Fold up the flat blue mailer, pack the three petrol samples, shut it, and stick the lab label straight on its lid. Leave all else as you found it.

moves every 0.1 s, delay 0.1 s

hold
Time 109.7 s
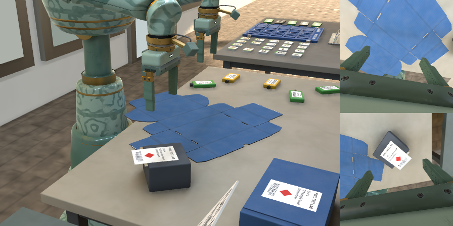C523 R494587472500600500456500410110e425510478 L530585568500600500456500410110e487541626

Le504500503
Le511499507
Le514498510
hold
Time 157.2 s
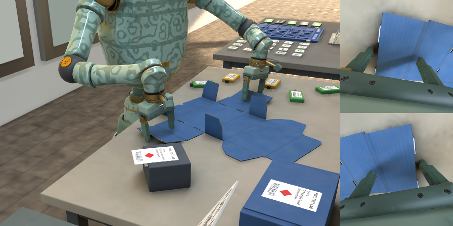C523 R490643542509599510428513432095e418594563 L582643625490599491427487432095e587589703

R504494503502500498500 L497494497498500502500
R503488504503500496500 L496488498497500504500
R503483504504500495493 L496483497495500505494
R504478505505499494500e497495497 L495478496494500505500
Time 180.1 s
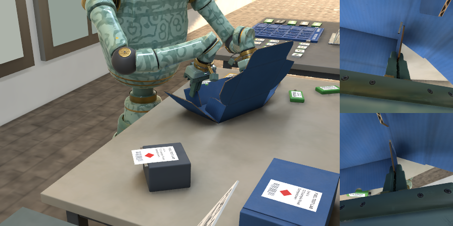C523 R520629595478594526422499437002e462587563 L587629608530588462578500563002e573604698

R505506495497501497500 L496507504
R507511492495501496500 L496510507502501502500
R508518491494501495500 L494515509503501503500
R509523490494501495500 L493519509
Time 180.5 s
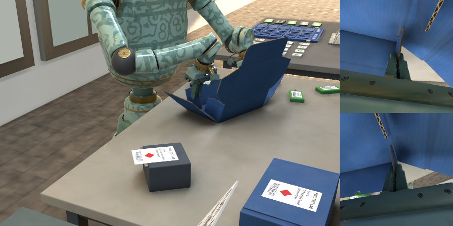C523 R521631592481596523422500437003e462587564 L586630610529588463578500562003e573604699

R508526492495501496500 L493524508504501503500
R506524494496501497500e495519514 L494526507
R503517497 L496525505503500503500
R500510500499500498500 L497523504
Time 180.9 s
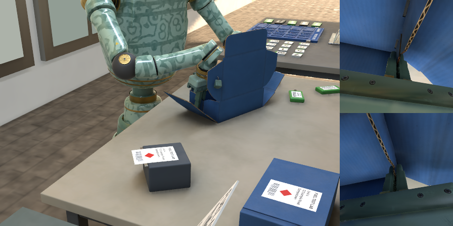C523 R525638589486597517421500438003e462593568 L583636614528589465579500562003e571605703

L498520502
L499518501
R499507500500500500500 L500514500
hold
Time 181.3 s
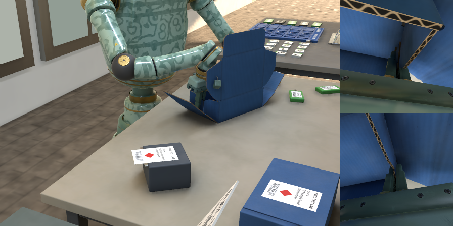C523 R525639589487598516422500438003e461594569 L582641614528590466578500563003e570606704

hold
R501501499
hold
hold
hold
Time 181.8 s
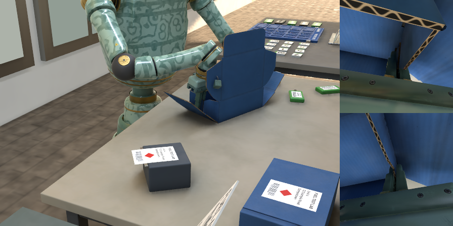C523 R525639588487598516422500438002e461594569 L582641614527590466578500562003e570606704

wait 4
R501500499500500500513 L500509500501501501490
hold
hold
hold
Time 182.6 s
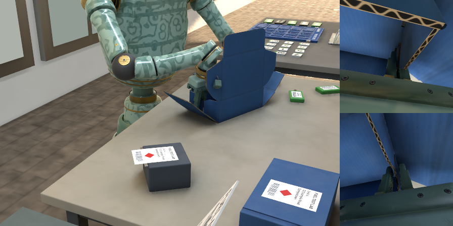C523 R525639588487598516422500438015e461593569 L582641614527590466578500562002e570606704

hold
R502488498
R505469495499500499500
R511456494494500496500
R518451495489500491494e513471486
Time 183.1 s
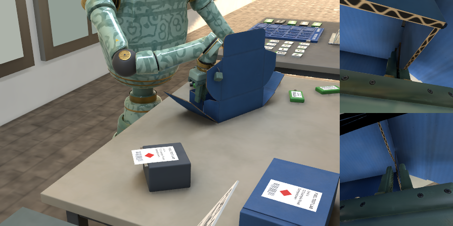C523 R526629587489598514422500438015e462589565 L582641614527590466578500562002e570606704

R526452497484500487500e517475493
R533455498479500484490e523476499
R539458498478500483500e527478505
R544460496479500483500e528479509
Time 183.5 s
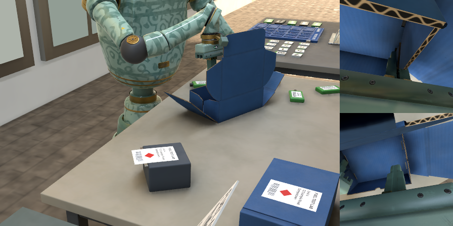C523 R538608586510599486422500438000e470577562 L582641614527590466578500562002e570606704

R541471491484500487500e523481508
R532488483492500494500e514492507
R525500477498499498500e507503507
R522506475
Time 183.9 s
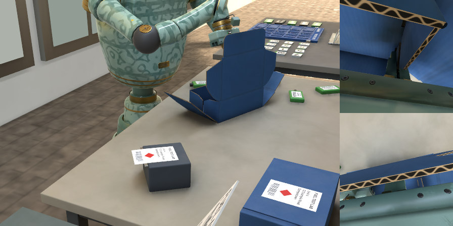C523 R554598581524592468421499438000e480569565 L582641614527590466578500562002e570606704

R520508476
R517509477
R512507485
R504503495
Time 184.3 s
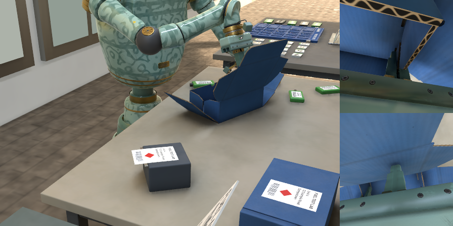C523 R562601571525592469422500438000e482571568 L582641614527590466578500562002e570606704

R493498508
R483494520
R471495525501500501500
R460499523504500503500
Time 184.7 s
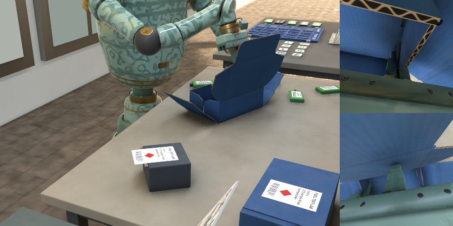C523 R557599577525591469422500437000e481571567 L582641614527590466578500562002e570606704

R453505513507500506500
R449509502509501508500e468497477
R449510492511501509500e462500478
R449511486513500510500e457502480
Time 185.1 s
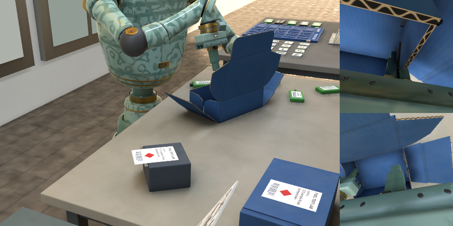C523 R536601581518596478422500438000e470570558 L582641614527590466578500562002e570606704

R450510481513499509500e452504483
R452510477513499508500e450506486
R454509473512500506500e449506490
R456509471510500504500e448506495
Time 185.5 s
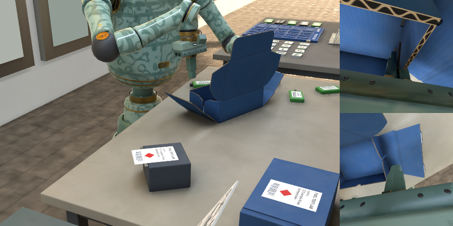C523 R515605572507600497422504437000e449572551 L582641614527590466578500562002e570606704

R461512472506500501500e451508500
R466519474503500500500e456513506
R476529481502500500500e468520511
R487539489e481526515
